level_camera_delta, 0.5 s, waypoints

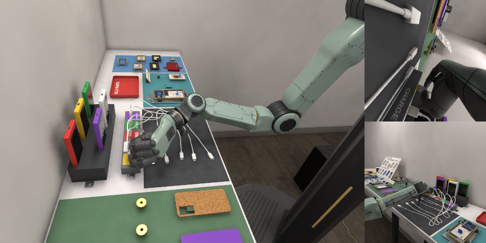R -123 479 441, -93 33 -13, 13 -5 -99, 3, tips 22 40 129, 25 69 131, 8 54 75, -14 52 67. Base. Camera 532, 5 61 79, 100 -9 0

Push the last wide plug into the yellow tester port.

R499507502500500500498t506526484i504477484m500500500r500500500 B500500500
